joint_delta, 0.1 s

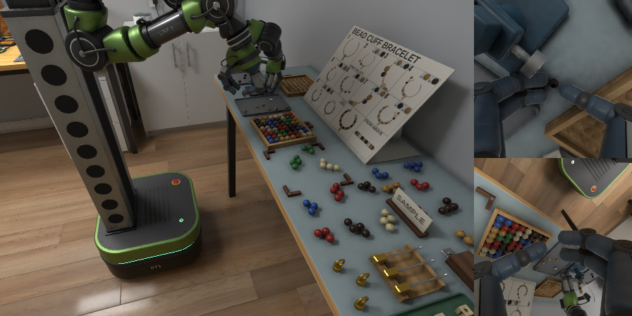R joints 21 -15 129 -4 -83 -152, 384 -307 962, 0 26 -96, -71 68 19, 13, tips 0 -16 129, 12 14 130, -12 14 130. L joints -29 32 43 -38 -64 -99, 607 -8 802, -5 -3 -100, 78 62 -6, 13, tips 0 16 129, 12 -14 131, -12 -14 131. Torso joints 716. Base. Camera 190 -990 1308, 20 75 -63, 97 -26 0

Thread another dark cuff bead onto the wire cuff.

R500500500500500500501t500500500i500500500m500500500 L500501497499502501498t500498500i500503500m500502500 B500500500
